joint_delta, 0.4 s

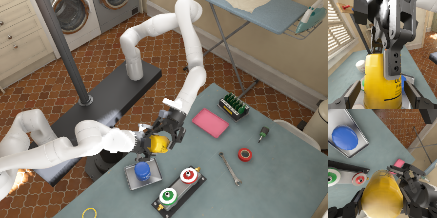R joints -41 62 -102 90 52 61 148, 579 -137 1057, 24 61 -75, -43 76 48, 67. L joints -10 53 -51 82 -38 36 115, 589 -103 1028, 3 -91 -41, -96 8 -25, 85. Camera 943 -514 1960, -38 47 -80, 81 58 -4

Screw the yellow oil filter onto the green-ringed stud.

R508470527490505507458490 L462483493512503528500500
